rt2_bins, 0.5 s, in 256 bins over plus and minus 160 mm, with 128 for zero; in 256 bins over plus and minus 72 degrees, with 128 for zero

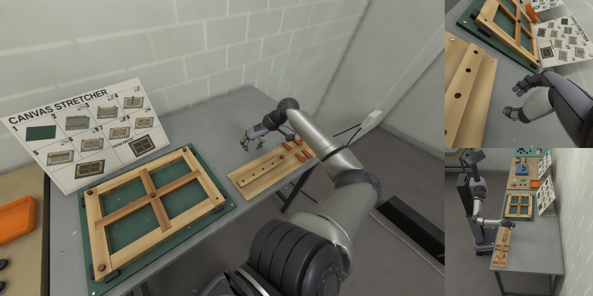R 364 -460 71, 1 -1 -100, 64 76 0, 30, tips 13 18 104, 20 61 106, 6 61 105, -8 34 55. Base. Head -43 48. Camera 107 -57 587, 49 -46 -74, -68 -73 0

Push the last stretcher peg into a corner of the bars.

0 74 80 128 129 127 128 157 128 128 128 128 128 128 128 128 128 128 128 128 128 128 128 128 128
